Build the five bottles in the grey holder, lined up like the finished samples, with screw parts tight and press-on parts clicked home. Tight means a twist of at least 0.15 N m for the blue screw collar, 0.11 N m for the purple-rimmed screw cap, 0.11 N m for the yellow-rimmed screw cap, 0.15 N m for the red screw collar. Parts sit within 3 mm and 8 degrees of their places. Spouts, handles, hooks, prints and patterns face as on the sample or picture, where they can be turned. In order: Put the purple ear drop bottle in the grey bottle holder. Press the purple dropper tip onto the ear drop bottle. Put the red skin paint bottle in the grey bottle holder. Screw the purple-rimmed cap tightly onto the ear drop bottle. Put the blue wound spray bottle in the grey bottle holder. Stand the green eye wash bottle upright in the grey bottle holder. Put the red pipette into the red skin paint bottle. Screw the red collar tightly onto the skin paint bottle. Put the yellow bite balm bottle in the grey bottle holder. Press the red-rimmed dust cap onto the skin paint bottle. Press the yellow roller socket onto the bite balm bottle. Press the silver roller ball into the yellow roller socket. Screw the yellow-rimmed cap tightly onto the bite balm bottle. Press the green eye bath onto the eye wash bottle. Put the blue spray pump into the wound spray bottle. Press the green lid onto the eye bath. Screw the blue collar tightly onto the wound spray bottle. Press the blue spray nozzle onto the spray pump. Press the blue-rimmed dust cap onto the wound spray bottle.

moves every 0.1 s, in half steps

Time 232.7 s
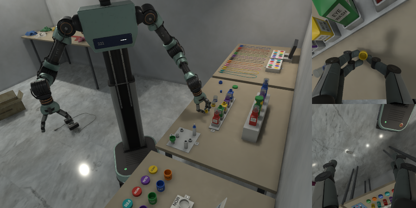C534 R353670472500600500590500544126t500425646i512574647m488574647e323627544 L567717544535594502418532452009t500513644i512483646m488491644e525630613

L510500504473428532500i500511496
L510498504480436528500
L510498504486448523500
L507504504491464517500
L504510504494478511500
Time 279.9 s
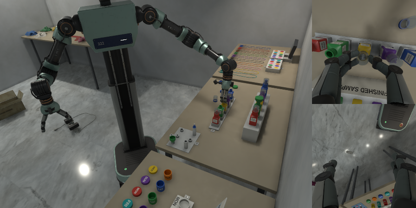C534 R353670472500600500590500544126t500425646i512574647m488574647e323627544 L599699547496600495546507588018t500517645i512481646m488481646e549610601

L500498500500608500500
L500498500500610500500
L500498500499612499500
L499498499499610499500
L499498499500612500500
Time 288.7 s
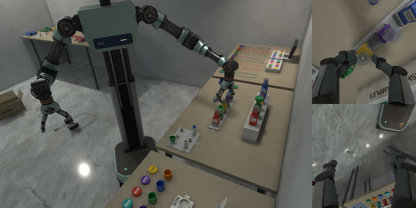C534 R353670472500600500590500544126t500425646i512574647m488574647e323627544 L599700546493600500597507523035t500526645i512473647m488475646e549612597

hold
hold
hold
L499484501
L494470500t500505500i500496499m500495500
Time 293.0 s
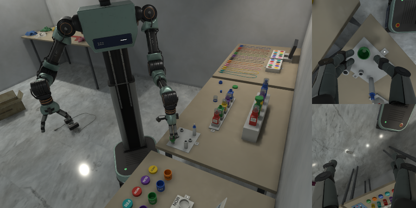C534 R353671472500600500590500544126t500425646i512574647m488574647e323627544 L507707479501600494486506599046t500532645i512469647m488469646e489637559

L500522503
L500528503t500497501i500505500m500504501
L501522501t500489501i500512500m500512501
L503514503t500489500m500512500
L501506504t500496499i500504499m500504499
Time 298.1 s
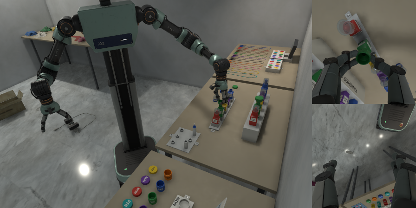C534 R353670472500600500590500544126t500425646i512574647m488574647e323627544 L588690530504600495459507591025t500521644i512479646m488479646e548612601

L499510501
L499504501
L499500501
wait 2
L499506501
L499512501
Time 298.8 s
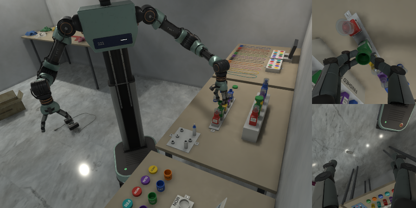C534 R353670472500600500590500544126t500425646i512574647m488574647e323627544 L588691530505600495459507591025t500521644i512479646m488479646e547613600

L499518501
L499524501
L500528503t500468484i500526489
L499530501
L499530501
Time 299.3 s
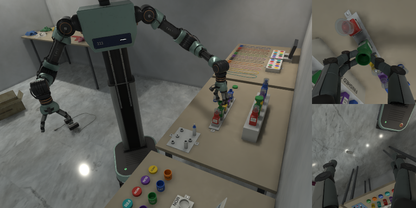C534 R352671472500600500590500544126t500425646i512574647m488574647e324627544 L588692530506600494459508591024t500521644i512480645m488480646e546615599

L497530503
L499530504
hold
L499522501
L499514501
L499504501
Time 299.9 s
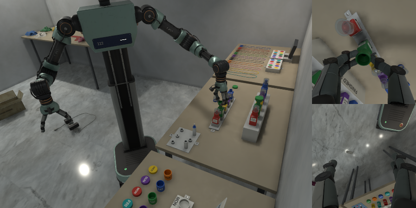C534 R352671472500600500590500544126t500425646i512574647m488574647e324627544 L588692529505600494459507591024t500521644i512480645m488479646e546615599

L499494504
L499488504
L499482504
L497484503
L497490503
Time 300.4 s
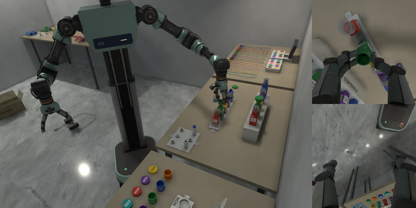C534 R353670472500600500590500544126t500425646i512574647m488574647e323627544 L588690530504600494459507591025t500521644i512479646m488479646e548612601

L499494501
hold
hold
hold
hold
L497502503
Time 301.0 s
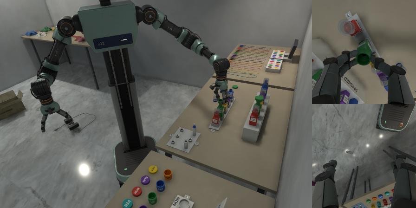C534 R353670472500600500590500544126t500425646i512574647m488574647e323627544 L588689530504600495459507591025t500521644i512479646m488479646e548612601

L497506503
L499510501
L499510501
L499508501
L499504501t500475489i500520493m500520493
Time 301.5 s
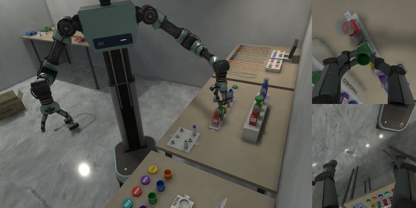C534 R353670472500600500590500544126t500425646i512574647m488574647e323627544 L588692530505600494459507591025t500521644i512479646m488479646e547614600

L499502501t500491497i500507498m500507498
Lt500501500i500499500m500499500
Lt500502500i500498500m500498500
Lt500503500i500497500m500497500
Lt500504500i500496500m500496500
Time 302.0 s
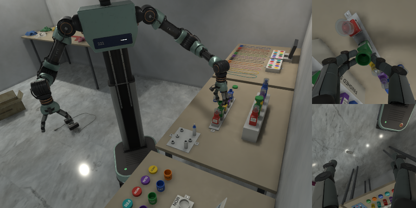C534 R353670472500600500590500544126t500425646i512574647m488574647e323627544 L588692529505600494459507591030t500524645i512477646m488477646e547614600

Lt500507500i500494500m500493500
hold
Lt500503500
Lt500501501m500499500
Li500499500
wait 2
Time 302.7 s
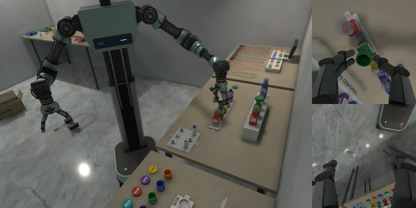C534 R353670472500600500590500544126t500425646i512574647m488574647e323627544 L588692530504600495459507591043t500531645i512471646m488470646e547614600

L499486501
L496472499t500496500i500504500m500504500
L479460487t500488500i500511500m500512500
L456460470499502499500t500494500i500504500m500505500
L434476453499504499500t500491498i500507499m500507499
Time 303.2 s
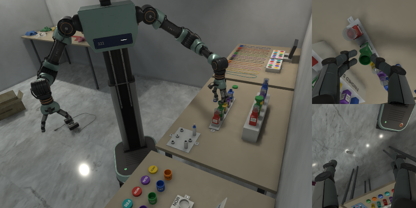C534 R353670472500600500590500544126t500425646i512574647m488574647e323627544 L583686526505600494459507591028t500523646i512477646m488477647e548612601

L420498442500506500500t500497500i500502500m500503500
L414510436500506500500t500497500i500504500m500504500
L412516435499506499500t500501500i500501500m500501500
L415520438497506500500t500487495i500510497m500510497
L417522439497506500500t500499500i500502500m500501500
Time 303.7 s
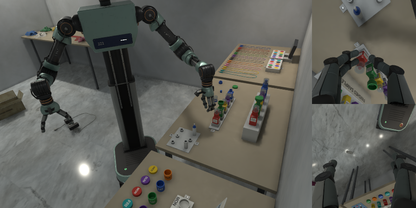C534 R353671472500600500590500544126t500425646i512574647m488574647e323627544 L561689509505600493464508593019t500518644i512482646m488482646e533628589

L418524443499506499500t500491497i500506498m500507498
L421522446499506499500t500506503i500497502m500497502
L432518452
L448514462499502499500
L465510476
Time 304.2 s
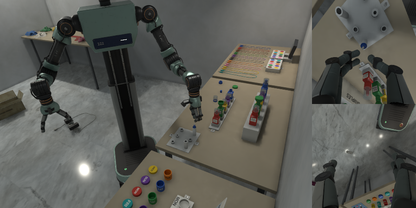C534 R353671472500600500590500544126t500425646i512574647m488574647e323627544 L542694495506600492468509594018t500518646i512482646m488483647e515636576

L480506489t500501500m500499500
L493502496
hold
hold
hold
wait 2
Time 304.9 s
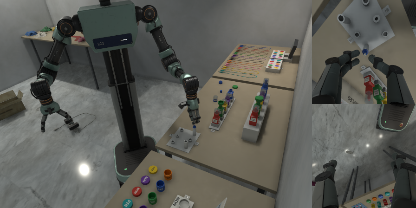C534 R353671472500600500590500544126t500425646i512574647m488574647e323627544 L540695493506599492468510594020t500519646i512482647m488482647e513637574

hold
L501498504
hold
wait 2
L500504503
L500510503
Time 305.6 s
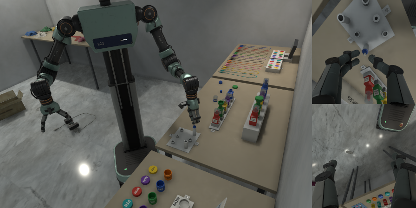C534 R353671472500600500590500544126t500425646i512574647m488574647e323627544 L540695493506599492468510594020t500519646i512482647m488482647e513637574

L499522501
L499530501500502503500
L499530501
L500526503500500500500t500496500i500504500m500504500
L500518503t500495500i500505500m500505500
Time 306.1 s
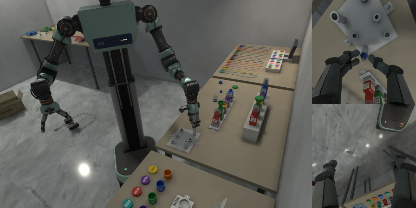C534 R353671472500600500590500544126t500425646i512574647m488574647e323627544 L540703493505600492469509595019t500519646i512482647m488482647e512637573

L499510501t500495500i500505500m500505500
L500504503t500495500i500505500m500505500
Lt500495500i500505500m500505500
Lt500495500i500505500m500505500
Lt500500499i500505500m500501500
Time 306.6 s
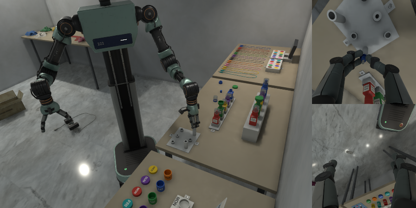C534 R353671472500600500590500544126t500425646i512574647m488574647e323627544 L540705493505600492469509595005t500512646i512490647m488488647e511637573

Lt500501500i500505500
Lt500497499i500501500m500504499
Lt500492498i500502498m500506498
Lt500492497i500502498m500506498
L500496500m500507498
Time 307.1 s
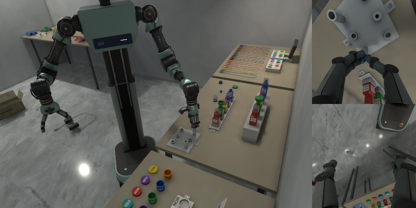C534 R353671472500600500590500544126t500425646i512574647m488574647e323627544 L540705493505600492469509595002t500511646i512494646m488488647e511637573

L500486500m500508497
L500472500t500495498
L500456503
L500442503
L500438503
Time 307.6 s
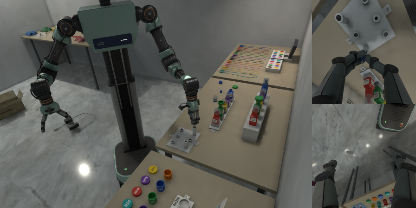C534 R353671472500600500590500544126t500425646i512574647m488574647e323627544 L540696493505600492469509594001t500510645i512495645m488488648e513637574

L501442510
L503460542
L504482572
L505492582
L504496572
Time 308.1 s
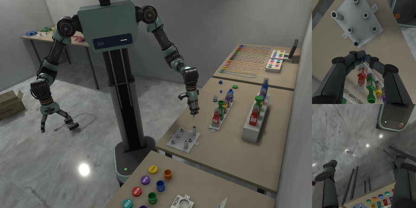C534 R353671472500600500590500544126t500425646i512574647m488574647e323627544 L540687505505600492469510595001t500510645i512495645m488488648e520636587

L503500551
L501500530
L499500513
hold
L500498503
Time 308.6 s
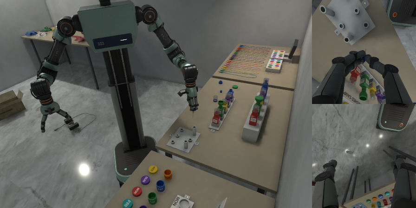C534 R353671472500600500590500544126t500425646i512574647m488574647e323627544 L541687512505600492469509595001t500510645i512495645m488488648e523634595

hold
L500498503
B498507505
B494519514
B489533523
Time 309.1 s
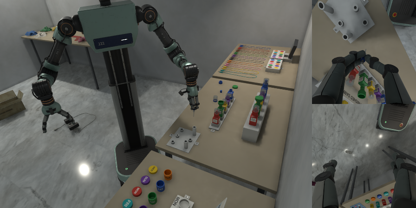C534 R356671471501600500589499545126t500425646i512574647m488574647e327627544 L544687516506600492467509594001t500510645i512495645m488488648e526634599

B485545531
B483554538
B481557541
B480558542
B480557541
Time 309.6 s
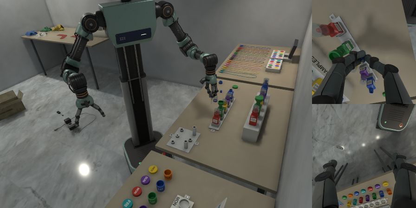C534 R401670481500600500582500557126t500425646i512574647m488574647e359627548 L580688551506600493454509589001t500510645i512495645m488488648e549634630

B483551537
B486542532
B490530523
B494519514
Lt500496499m500509496
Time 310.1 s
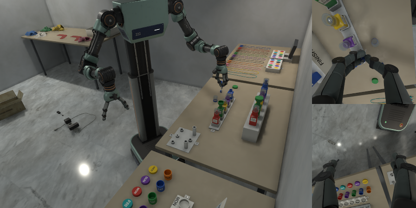C534 R431670492499600499576501565126t500425646i512574647m488574647e383627553 L602688579506600493446509583001t500510645i512495645m488488648e563634654

hold
hold
hold
hold
hold
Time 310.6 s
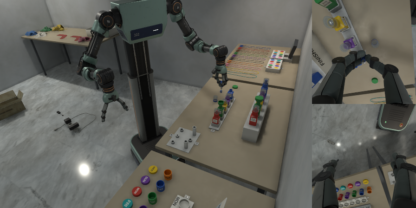C534 R429671490500600500576500565126t500425646i512574647m488574647e382627553 L600687578507600494446509583001t500511646i512495645m488489647e562634654

hold
hold
hold
L503486500
L514476503500502500500
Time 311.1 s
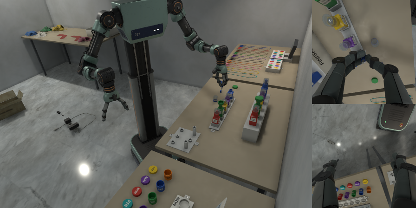C534 R429671491500600500576500565126t500425646i512574647m488574647e382627553 L601687578507600494446509583001t500511646i512495645m488489647e563634654

L537464503500504500500
L558458502500506500500
L565464503
L558476502500504500500
L538492502
